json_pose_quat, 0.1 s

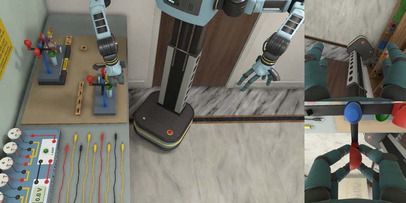R 526 -79 226, -10 18 -98, -82 -57 -2, 10, tips 18 -13 131, 19 13 131, -19 6 130, -19 -6 130. L 251 470 324, 0 0 -100, 77 -64 0, 112, tips 19 66 131, 19 -66 131, -19 -66 131, -19 66 131. Base. Camera 1180 408 1139, -56 -26 -79, -51 85 8
{"right": {"position": [0.526, -0.079, 0.226], "rotation": [0.055, -0.881, 0.461, 0.087], "gripper": 0.010, "thumb": [0.018, -0.013, 0.131], "index": [0.019, 0.013, 0.131], "middle": [-0.019, 0.006, 0.130], "ring": [-0.019, -0.006, 0.130]}, "left": {"position": [0.251, 0.470, 0.324], "rotation": [0.002, 0.907, 0.422, -0.001], "gripper": 0.112, "thumb": [0.019, 0.066, 0.131], "index": [0.019, -0.066, 0.131], "middle": [-0.019, -0.066, 0.131], "ring": [-0.019, 0.066, 0.131]}, "base": [0.000, 0.000, 0.000]}

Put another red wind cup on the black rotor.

{"right": {"position": [0.526, -0.079, 0.227], "gripper": 0.016, "thumb": [0.018, -0.017, 0.131], "index": [0.019, 0.017, 0.131], "middle": [-0.019, 0.010, 0.130], "ring": [-0.019, -0.010, 0.130]}, "left": {"position": [0.252, 0.470, 0.324]}}
